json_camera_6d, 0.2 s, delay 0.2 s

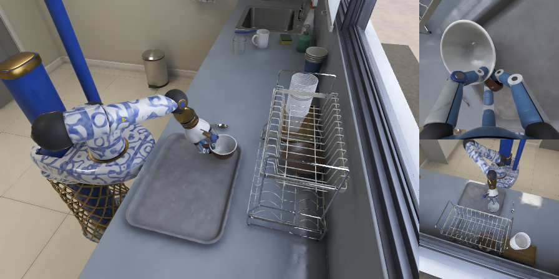R 0 31 959, 41 58 70, -88 46 13, 0, tips 0 -10 146, 0 5 143, -7 3 146. Camera 1660, -3 -71 -70
{"arm": {"position": [0.000, 0.031, 0.959], "rotation": [0.249, 0.670, -0.699, -0.878, 0.461, 0.129], "gripper": 0.000, "thumb": [0.000, -0.010, 0.146], "index": [0.000, 0.005, 0.143], "middle": [-0.007, 0.003, 0.146]}}

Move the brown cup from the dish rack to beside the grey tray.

{"arm": {"position": [0.000, 0.038, 0.971], "rotation": [0.249, 0.651, -0.717, -0.889, 0.447, 0.098], "gripper": 0.004, "thumb": [0.000, 0.000, 0.141], "index": [-0.009, -0.003, 0.136], "middle": [0.008, -0.003, 0.137]}}
